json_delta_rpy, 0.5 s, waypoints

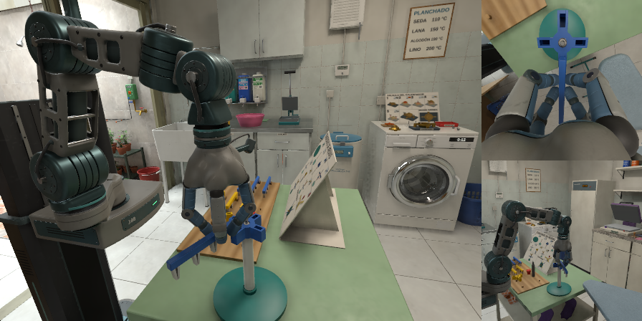R 525 -170 222, 0 1 -100, 37 -93 -1, 16, tips 0 -17 157, 19 0 157, 0 18 157, -18 0 156. Base. Camera 676 -520 471, -28 91 -30, 96 28 -5

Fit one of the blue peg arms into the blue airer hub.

{"arm": {"position": {"x": 0.1, "y": 0.0, "z": -13.4}, "rotation": {"roll": 0.0, "pitch": -0.1, "yaw": 0.0}, "grip": 0.01, "thumb": {"thumb_x": 1.0, "thumb_y": 12.0, "thumb_z": -6.0}, "index": {"index_x": -21.0, "index_y": 0.0, "index_z": -11.0}, "middle": {"middle_x": 2.0, "middle_y": -20.0, "middle_z": -11.0}, "ring": {"ring_x": 18.6, "ring_y": 0.0, "ring_z": -10.3}}}
